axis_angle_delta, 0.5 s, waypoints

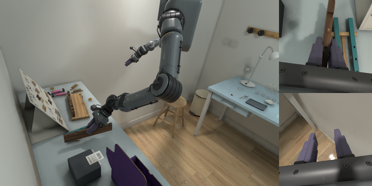R 382 -396 136, 69 12 -71, 17 -98 0, 38. L 377 477 79, 54 43 -72, 61 -79 -1, 18. Base. Camera 49 1126 765, 10 -85 -52, -98 -18 10

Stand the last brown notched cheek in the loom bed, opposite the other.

right position: 0.0 -0.1 0.0
left position: 1.4 -16.4 5.6; rotation: 0.00 -0.01 -1.00 32.6; gripper: 0.0
base: 0.0 0.0 0.0
